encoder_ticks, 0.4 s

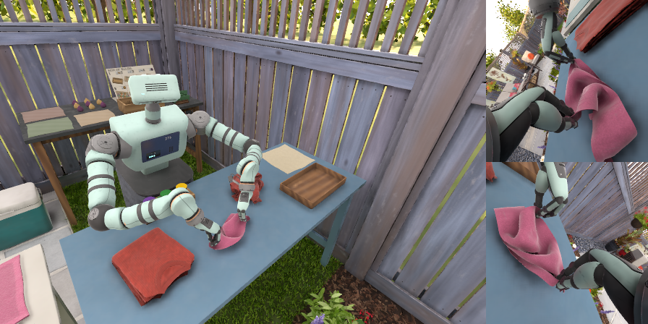R joints 73 37 -37 88 79 -89 41, 642 -67 70, 1 -1 -100, 80 60 0, 0, tips 13 35 106, 20 42 106, 2 40 105. L joints 75 47 -45 92 88 -79 22, 631 95 70, 10 7 -99, -61 79 0, 0, tips 13 -33 105, 20 -41 105, 5 -39 106. Torso joints 129. Base. Camera 1128 -396 775, -62 58 -53, 67 74 4
2880,2464,1627,3055,2947,1034,2517,0,13,35,106,20,42,106,2,40,105,2904,2579,1538,3097,3044,1153,2293,0,13,-33,105,20,-41,105,5,-39,106,129,0,0,2048

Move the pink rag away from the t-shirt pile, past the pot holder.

2879,2547,1661,3172,3095,976,2486,0,16,62,94,15,26,97,4,33,101,2926,2642,1561,3180,3170,1100,2324,0,15,-58,95,16,-28,99,4,-31,101,129,0,0,2048
